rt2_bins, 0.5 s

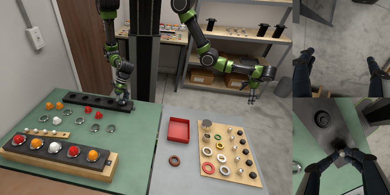R 382 -132 64, -8 6 -100, -81 58 10, 12, tips 0 -15 145, 12 14 146, -12 14 146. L 294 725 58, 0 0 -100, -100 0 0, 126, tips 0 75 145, 12 -74 147, -12 -74 147. Camera 1165 -7 761, -76 2 -65, 1 100 3

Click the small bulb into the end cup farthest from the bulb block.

0 128 128 128 128 128 128 254 128 131 128 128 125 128 128 122 128 128 128 128 128 128 128 0 128 128 128 128 128 128 128 128 128
